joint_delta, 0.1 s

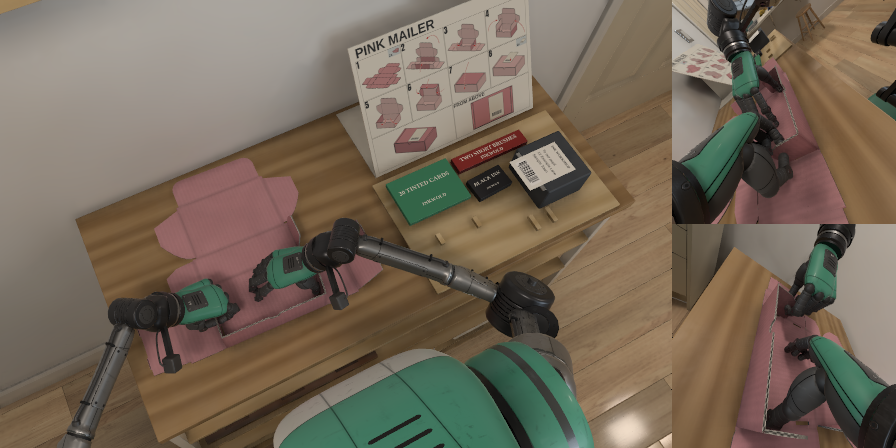R joints 43 35 -47 106 63 -66 -22, 467 -34 814, 3 3 -100, 35 94 4, 96, tips 17 -10 122, 21 105 124, 3 109 125, -12 107 122, -28 105 102. L joints 59 50 -62 99 97 -62 -53, 468 108 827, 1 -7 -100, -4 100 -7, 0, tips 17 -37 105, 20 -51 107, 7 -45 63, -10 -43 56, -22 -42 50. Torso joints 228. Base. Camera 38 93 2004, 39 -21 -90, -46 -89 1

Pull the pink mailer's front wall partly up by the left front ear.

R498492487476500496488500t499502500i500500500m503496502r500500500l500500500 L497530507555498501533500t502494498i502506496m500500500r500500500l501501501 T499 B500500500
